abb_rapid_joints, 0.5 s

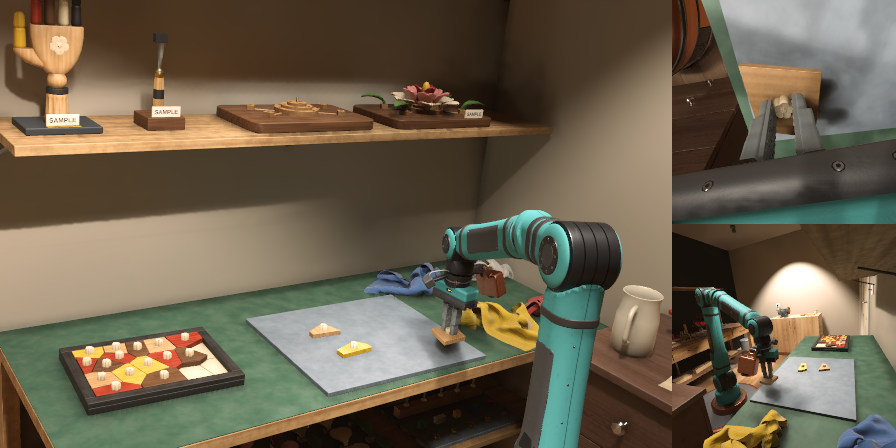R joints 25 -2 114 0 67 63, 563 -232 82, 0 0 -100, 100 4 0, 17. Camera -676 1107 896, 76 -58 -30, -58 -81 10
MoveAbsJ [24.8,-1.7,114.3,-0.2,67.3,63.1], vmax, fine, tool0;
g_MoveTo 17.0;

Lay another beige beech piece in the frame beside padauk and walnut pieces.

MoveAbsJ [9.7,-2.8,114.2,0.0,68.6,55.3], vmax, fine, tool0;
g_MoveTo 0.0;
